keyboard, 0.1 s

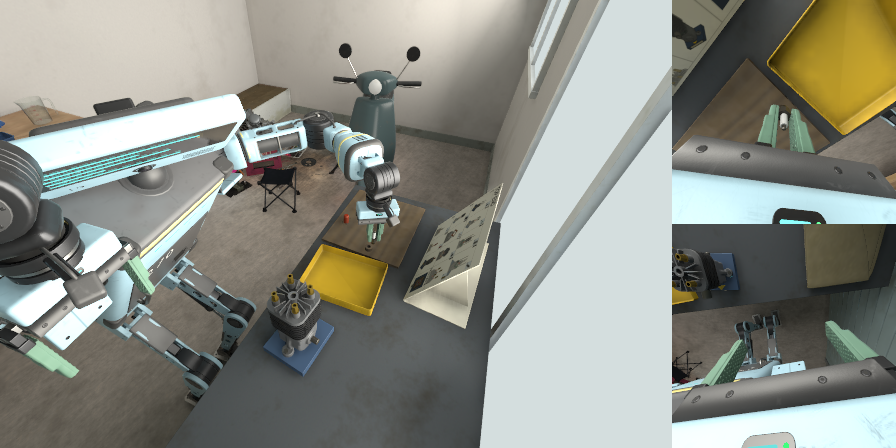R -291 358 205, 0 100 0, -33 0 -95, 110. L 116 638 646, 0 100 0, -99 0 -12, 16. Base. Camera 1484, 0 67 74, 100 0 0

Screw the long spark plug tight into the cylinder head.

L> a6 r7 s9 q4 x3
